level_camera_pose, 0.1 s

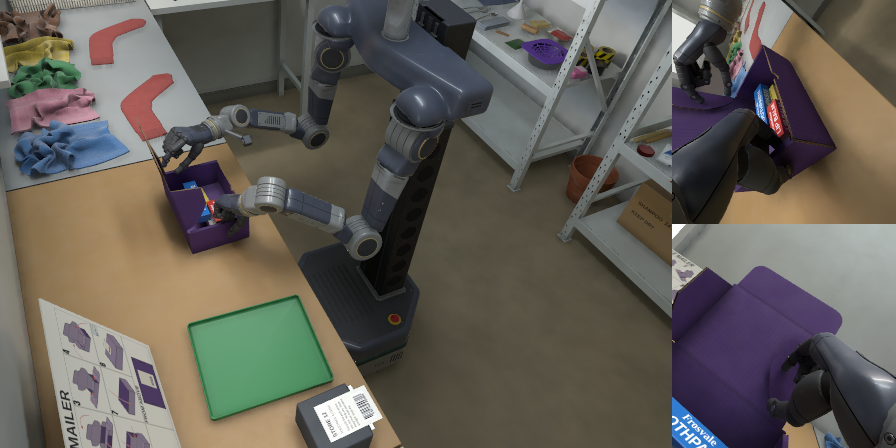R -336 951 1084, -51 61 -60, -40 -79 -47, 25, tips 15 19 125, 15 76 125, 6 44 74, -10 40 66, -21 40 59. L -175 1038 958, -29 94 -15, 54 3 -84, 0, tips 12 -36 123, 17 -53 124, 6 -46 62, -10 -43 56, -22 -42 51. Base. Camera 1087, 7 72 69, 100 -10 0
R416738521449561440460421453025t500500500i500500500m500500500r500500500l500500500 L456759490471594485554503416000t500500500i500500500m500500500r500500500l500500500 B500500500

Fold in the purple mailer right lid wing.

R417738522450562440460422453027t500499500i499504500l500500499 L457764489473595485554502416000t508469486i506527485m500501501l501501500
